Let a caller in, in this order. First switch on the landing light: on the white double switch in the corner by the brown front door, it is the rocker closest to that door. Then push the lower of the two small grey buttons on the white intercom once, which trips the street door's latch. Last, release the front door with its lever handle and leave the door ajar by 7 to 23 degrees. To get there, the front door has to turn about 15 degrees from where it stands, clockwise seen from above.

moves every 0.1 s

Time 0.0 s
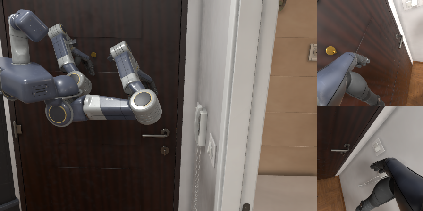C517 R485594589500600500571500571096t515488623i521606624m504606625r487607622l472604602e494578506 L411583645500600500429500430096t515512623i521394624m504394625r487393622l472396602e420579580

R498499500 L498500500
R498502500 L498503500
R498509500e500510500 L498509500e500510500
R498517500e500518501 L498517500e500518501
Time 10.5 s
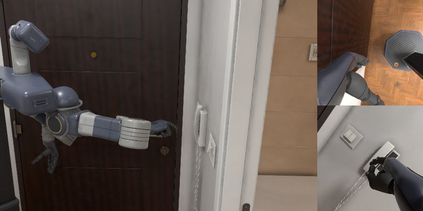C517 R513640584550583525571445544000t533578594i528610621m506540564r490538559l478537555e486593486 L362695617451573452449431449096t515512623i521394624m504394625r487393622l472396602e409627568

R466508532488472513500
R471510537487472511500e503471517
R474511541488471508500e508485523
R476513545490470505500e512498528
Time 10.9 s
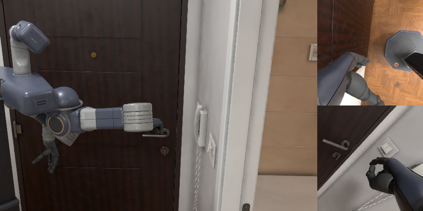C517 R502645599528593524554464576000t533578594i528610621m506540564r490538559l478537555e488583492 L362695618451573452449431449096t515512623i521394624m504394625r487393622l472396602e410628568

R478516549494469502500e514502535
R480520553500468499500e514504541
R485523554506469497500
R489527554511470497500
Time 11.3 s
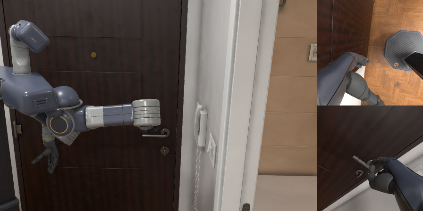C517 R493655625514593535507464593000t533578594i528610621m506540564r490538559l478537555e494585509 L362695617451573452449431449096t515512623i521394624m504394625r487393622l472396602e409627568

R493528554516472498500
R496527552519474499500
R498525545518478501500
R500522538516482502500
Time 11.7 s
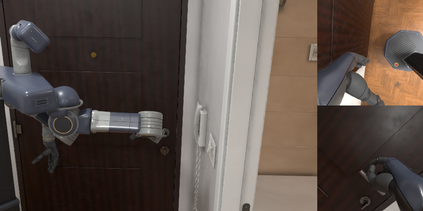C517 R492666647497580560475441577000t533578594i528610621m506540564r490538559l478537555e496602528 L362695618451573452449431449096t515512623i521394624m504394625r487393622l472396602e409627568

R500516528512487502500
R499510518507491502500
R499504509504496501500
hold
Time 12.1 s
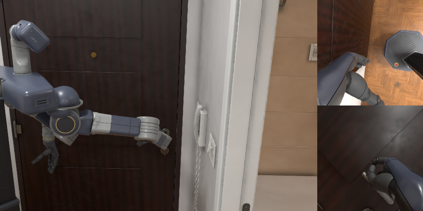C517 R492670655488573567468433568000t533578594i528610621m506540564r490538559l478537555e493611539 L362695618451573452449431449096t515512623i521394624m504394625r487393622l472396602e409627567

hold
hold
Rt504503500i500506498m500499505r500500501
Rt514509497i500517491m499504534r500497516l500499504
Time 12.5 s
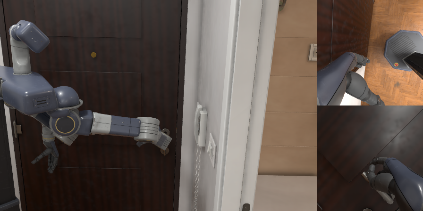C517 R492670655488573567469433567000t536580595i529614620m506539568r490537560l478537555e493612539 L362695617451573452449431449096t515512623i521394624m504394625r487393622l472396602e409627568

Rt520516491i499522486m499545561r497520552l498504530
Rt517520483i498522483m499605537r494575556l488540549
Rt509517482m499606499r492606519l484579529
Rt501511487i499508492r495583485l485574501
